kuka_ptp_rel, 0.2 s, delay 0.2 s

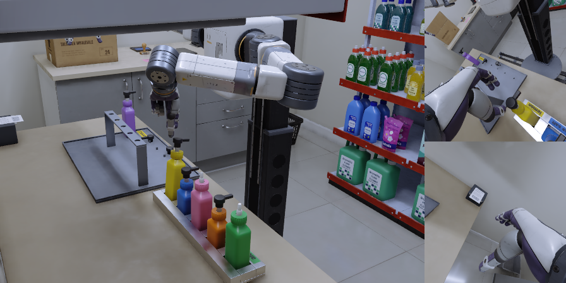R joints 96 84 -69 109 -96 81 -156, 491 -435 326, 0 0 -100, 100 0 0, 96, tips 15 -12 123, 21 106 124, 4 106 125, -13 107 122, -28 104 102. L joints 85 74 -78 106 127 -90 -79, 410 308 211, 2 0 -100, 38 92 0, 45, tips 15 -17 124, 25 -78 125, 7 -76 125, -10 -42 58, -22 -40 53. Torso joints 750. Base. Camera 792 1346 640, -40 -83 -39, -90 43 1

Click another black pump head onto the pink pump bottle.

R: PTP_REL {A1 -0.10, A2 -0.10, A3 -0.08, A4 -0.26, A5 -0.03, A6 -0.13, A7 -0.14}
L: PTP_REL {A1 -2.27, A2 -5.85, A3 -0.57, A4 2.55, A5 -1.83, A6 0.54, A7 -1.40}
L: GRIP(48.4)
L: SET_ring({ring_x 0.0, ring_y 0.3, ring_z 1.5})
L: SET_little({little_x 0.7, little_y -0.1, little_z 1.4})
